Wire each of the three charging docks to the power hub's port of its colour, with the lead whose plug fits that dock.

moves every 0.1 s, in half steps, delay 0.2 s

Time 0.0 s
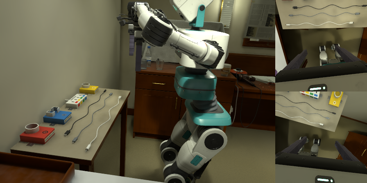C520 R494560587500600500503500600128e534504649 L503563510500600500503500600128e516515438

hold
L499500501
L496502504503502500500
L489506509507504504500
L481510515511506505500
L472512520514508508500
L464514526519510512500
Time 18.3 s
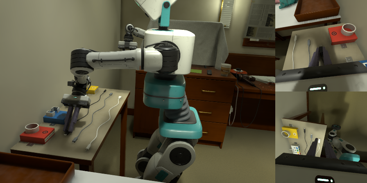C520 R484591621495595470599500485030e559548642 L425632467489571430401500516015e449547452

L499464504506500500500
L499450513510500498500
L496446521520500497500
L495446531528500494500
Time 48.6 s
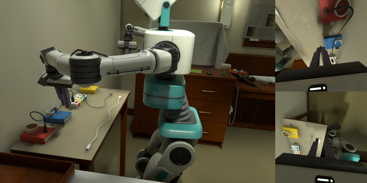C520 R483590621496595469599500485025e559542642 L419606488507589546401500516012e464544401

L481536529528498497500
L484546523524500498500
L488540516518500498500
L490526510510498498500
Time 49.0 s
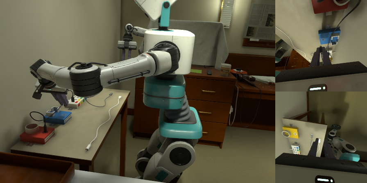C520 R483590621496595469599500485025e559542642 L415611495510575565401500515012e464554403

L496512504
L500504500500500500500
hold
L500500500
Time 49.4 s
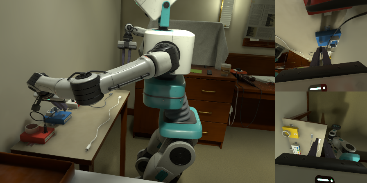C520 R483590621496595469599500485025e559542642 L413616497510571570401500515012e464557404

hold
L500500500
L497504500
L496508502
L496510502
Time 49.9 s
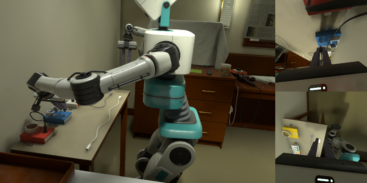C520 R483590621496595469599500485025e559542642 L413617497511571570401500515012e464557404

L499510501
L499510501
L497512500
L499510499
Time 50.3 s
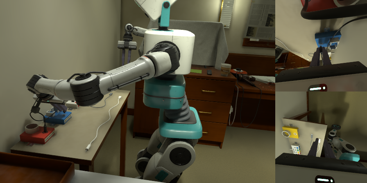C520 R483590621496595469599500485025e559542642 L412619497511571570401500515012e464559405

L500510500
L501510499
L503510500
L503512500
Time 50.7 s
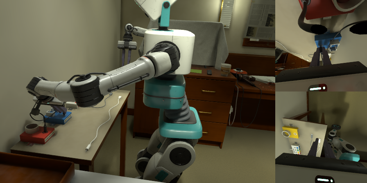C520 R483590621496595469599500485025e559542642 L412621497511571570401500515012e464560406

L503516500
L503520500
L504522498
L504522498
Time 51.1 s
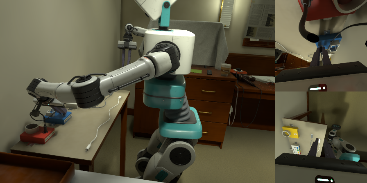C520 R483590621496595469599500485025e559542642 L412622497510570571401500515012e464560406

L507524498
L507528498
L508534497
L508538497
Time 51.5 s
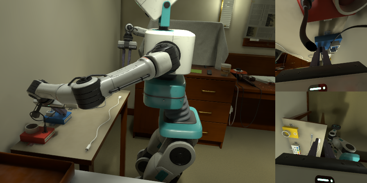C520 R483590621496595469599500485025e559542642 L412623497510569571401499514012e465561406

L497502500500500500500
L500502500496500499500
hold
hold
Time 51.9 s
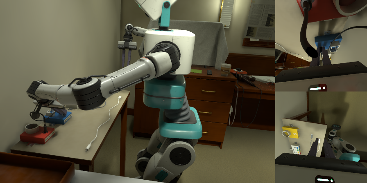C520 R483590621496595469599500485025e559542642 L412623497510569571401500515012e465561406

hold
hold
L501504501496502499500
L501506501
L501506501497500500500
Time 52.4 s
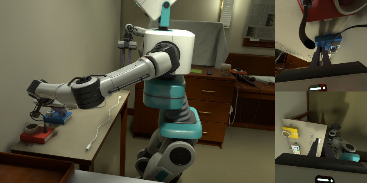C520 R483590621496595469599500485025e559542642 L412623497510571570401500515012e464561406

hold
hold
L500500500500500500500
hold
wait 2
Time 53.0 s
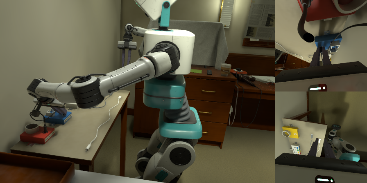C520 R483590621496595469599500485025e559542642 L412623497510571570401500515012e464560406

L500500500500500500514
hold
hold
hold
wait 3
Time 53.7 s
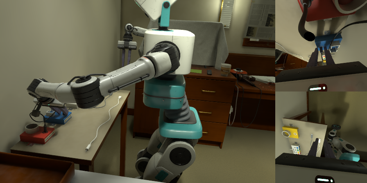C520 R483590621496595469599500485025e559542642 L412623497510571570401500515026e464560406

hold
L498494493
L498486482
L496470466
L496454455
R496506496506500500500 L503442450497500500500
R491512492513500498500 L516438452496502499500
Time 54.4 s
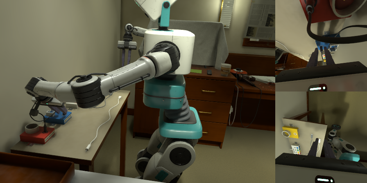C520 R483590621496595469599500485025e559542642 L411618492510571570401499515026e466557402

R486520486523500497500 L534440453493502499500
R480526481531500496503 L548442449490500502500
R477530478535500495500 L552454437487500502500
R477530478537498496500 L549470423486500500500
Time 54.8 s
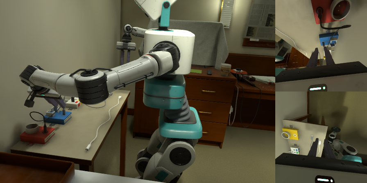C520 R480594619498598482599500485025e553540643 L417604481510574567401500515026e473550392

R474530478537498496500 L546482414483502500500
R474528478537500494500 L546486408483502500500
R477528478537500494500 L546488406483502500500
R475528476537500496500 L546488403483502503500
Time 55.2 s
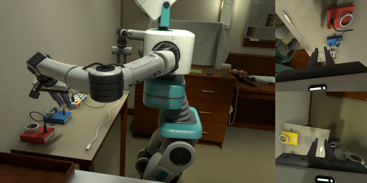C520 R475600614501599510599500486028e536538644 L428597463508581557401500515026e486544381

R475528476537500496500e389498471 L547486404483500503500
R475528476538500495500e387498461 L546486406483500500500e538484484
R474530472535500495500e383494449 L545488404483502500500e560490480
R471532470535498495500e382492432 L545488404483500500500
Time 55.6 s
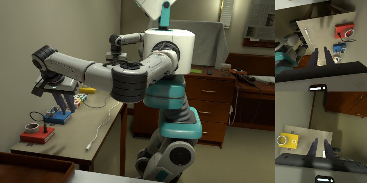C520 R469607609505592539599500486028e511538638 L438594442506588546401499515026e501541374

R471534470535498495500e385488418 L546486408483500500500e562490484
R471534470532500495500e398490410 L541488417484502502500e555490489
R477528475524500498500e426492427 L528492439487502502500
R485518483516498498500e456502450 L519496460492500500500
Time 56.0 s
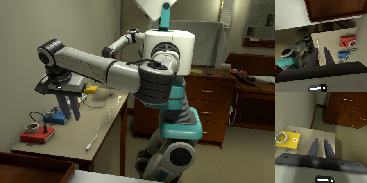C520 R462615601509576565599500486028e486536621 L449591419505594534401500515026e515539370

R493508493e481498476 L508496483
R499504499500500500500e496500493
L500500500
L500500500
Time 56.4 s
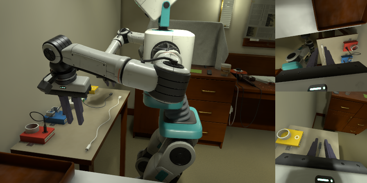C520 R460617599510570570599500487028e480536613 L452590414504595530401500515026e519538370

hold
hold
R501514499e494498492
R501530499e487494482
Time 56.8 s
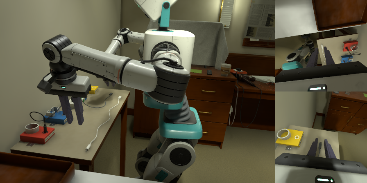C520 R460617599510571570599500486028e480536614 L452590414505595530401500515026e519539370

R501544499
R501554499500502500500
R501550499
R499534499
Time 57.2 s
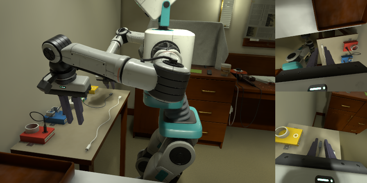C520 R461625599510570570599500486028e477539610 L452590414505595530401500515026e519538370

R500522500
R500514500
hold
hold
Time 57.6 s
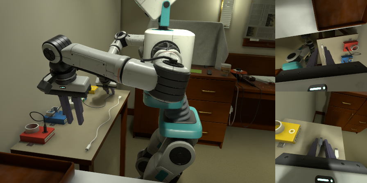C520 R461632599511570570599500485028e477542609 L452590414505595530401500515026e519538370

R500500500499500501472
hold
R500500500500500500500
hold
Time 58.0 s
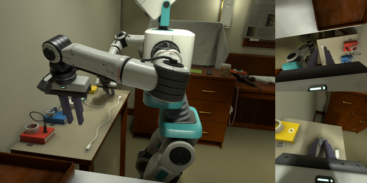C520 R461632599510571570599500485028e477542609 L452590414505595530401500515026e519538370

hold
hold
hold
hold
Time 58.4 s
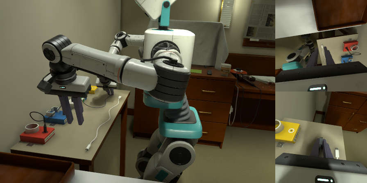C520 R461632599510571570599500485015e477542609 L452590414505595530401500515026e519538370

R500490500
R500478500
R497464497494500500500
R493452493487500502500
R488450489477500503500
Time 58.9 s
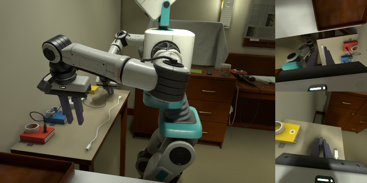C520 R460628599510572569599500486015e478539611 L452591414505595530401500515026e519538370

R483454486469500504500
R481456485466500504500
R480456483465500505500
R474464481463500506500
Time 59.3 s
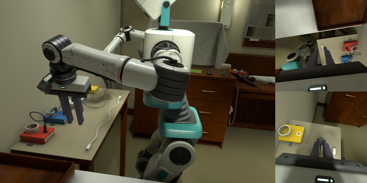C520 R457617596507585552599500486015e487531621 L452590414505595530401500515026e519538370

R471472478465502505500
R466482475465502505500
R460492473463500506500
R458496471463500506500
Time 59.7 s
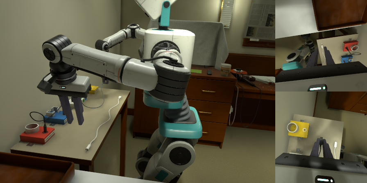C520 R450610591504596526599500485015e496529629 L452590414505595530401500515026e519538370

R457494473463500506500
R458492474465500505500
R460492473465500505500
R458492471463500506500
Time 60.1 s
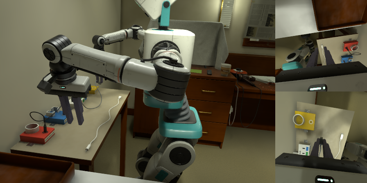C520 R441609585500600498599500485015e500532632 L452590414505595530401500515026e519538370

R458492471463500506500
R457490473463500506500
R458488474463500506500
R460488473463500506500e499518499
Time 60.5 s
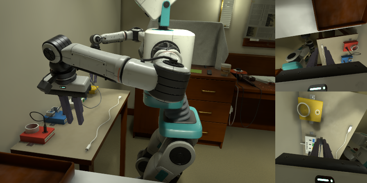C520 R432607578496595470599500485015e501536633 L452590414505595530401500515026e519538370

R460492473465500505500e493518496
R463504475466500504500
R466518478468500505500
R470536482473502505500
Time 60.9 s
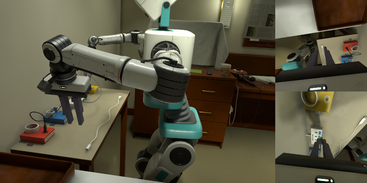C520 R423606573493584446599499486015e499541632 L452590414505595530401500515026e519539370

R474548486477502503500
R483542489483500503500
R489528495489500503500
R494512497
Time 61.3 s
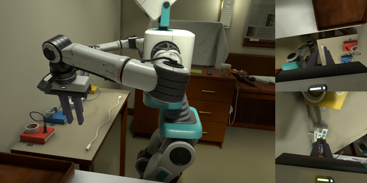C520 R417614569490572431599499485015e496551629 L452590414505595530401500515026e519539370

hold
hold
hold
hold
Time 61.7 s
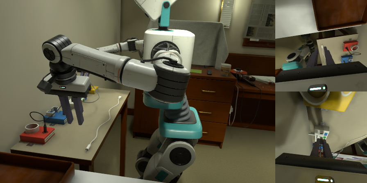C520 R416616569490571430599500485015e496552628 L452590414505595530401500515026e519538370

hold
hold
hold
hold
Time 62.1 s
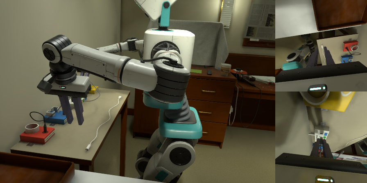C520 R416616569490571430599500485015e496552628 L452590414505595530401500515026e519539370

hold
hold
R500502500
R499506501
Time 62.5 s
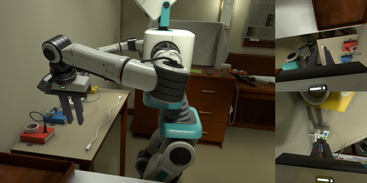C520 R416616569490571430599500485015e496552628 L452590414505595530401500515026e519539370

R499510501
R497510500
R497510500
R499510501
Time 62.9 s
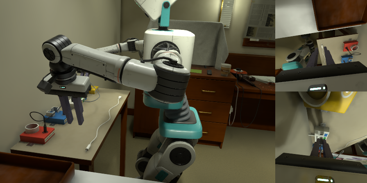C520 R416618569490571430599500485015e495553628 L452590414505595530401500515026e519539370

R499510501500502500500
R500510500
R501510499
R501510501
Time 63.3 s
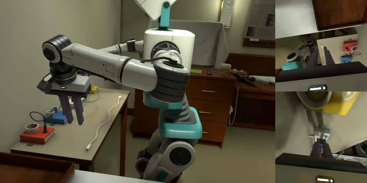C520 R416620569489571430599500484015e495554627 L452590414505595530401500515026e519539370

R501510501
R501512501
R501514501
R501516501
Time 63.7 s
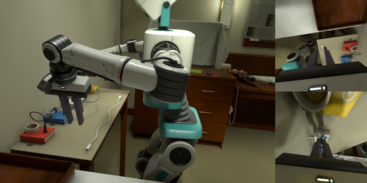C520 R416621569489570429599500484015e495555627 L452590414505595530401500515026e519538370

R501520501
R503524503
R504526501504500498500
R506530503
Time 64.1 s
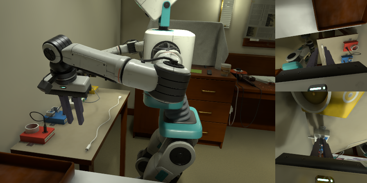C520 R416622569488569429599500484015e495556627 L452590414505595530401500515026e519538370

R507534501
R509536503
R509538503
R510538501
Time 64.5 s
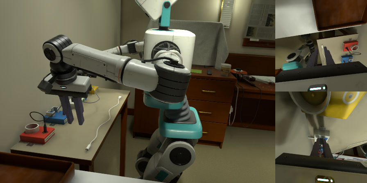C520 R416623569487569429599501484015e496556627 L452591414505595530401500515026e519538370

R511542503
R499502501500500500500
hold
R497502500
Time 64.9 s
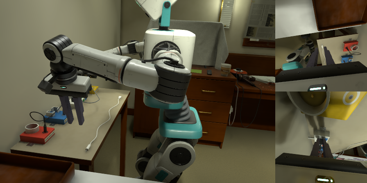C520 R416623569487568428599501484015e496557627 L452591414505595530401500515026e519539370

hold
hold
hold
R499504501
R499506501
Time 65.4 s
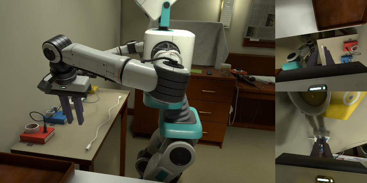C520 R416623569488568428599501484015e496557627 L452590414505595530401500515026e519539370

hold
hold
R500500500500500500500
hold
hold
hold
R500500500500500500514
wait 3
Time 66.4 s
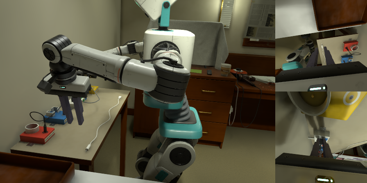C520 R416623569488568428599501484015e496557627 L452590414505595530401500515026e519539370

hold
hold
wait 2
R500496508
R502486521
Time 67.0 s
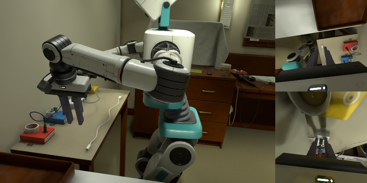C520 R416623569488568428599501484029e496557627 L452590414505595530401500515026e519539370

R505470535
R508456547503500500500
R515448548507500498500
R526448542513500498500
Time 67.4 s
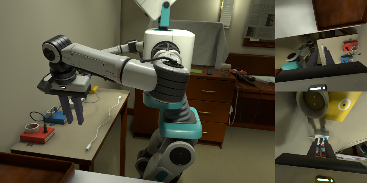C520 R417617577487569429599501484029e498554630 L452590414505595530401500515026e519539370

R536452532523500497500
R543456522530500495500
R547466515534500494500
R547478512534500494500
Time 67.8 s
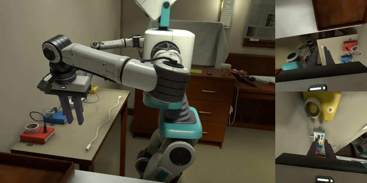C520 R424606584489580441599502484029e506545635 L452590414505595530401500515026e519538370

R544494506534500494500
R544506500535498492500
R544510500535498492500
R544510500534500494500e493480496
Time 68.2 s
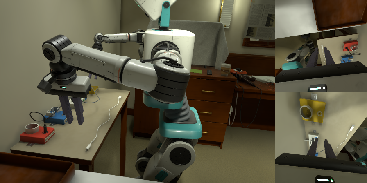C520 R435604586493593464599501484029e509539637 L452590414505595530401500515026e519539370

R544512500534500494500e487480493
R544512500535500495500e484482490
R544510500537500494500
R542508502535500492500
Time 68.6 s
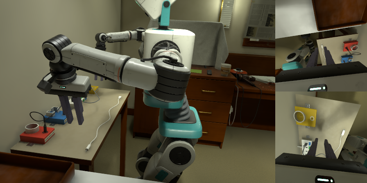C520 R444607586497599491599502485029e507535636 L452591414505595530401500515026e519539370

R541508501534500494500
R544508500534500494500
R544506500535500492500
R544506500535500492500
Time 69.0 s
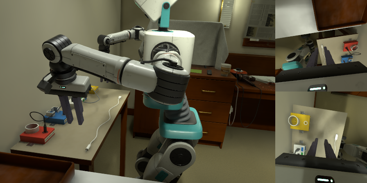C520 R454608586501598518599501485029e500532632 L452590414505595530401500515026e518539370

R544508500535500492500
R545512499534500494500
R545520499535498495500e442490445
R547526498537500494500e438488435
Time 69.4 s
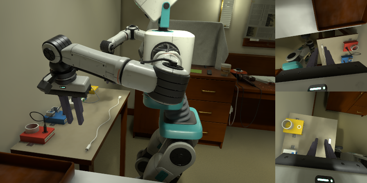C520 R464610586506590544599501485029e489531623 L452590414505595530401500515026e518539370

R547528498534500494500e439494425
R544528498530500492500e447504425
R532520498521500495500
R520512500513500498500
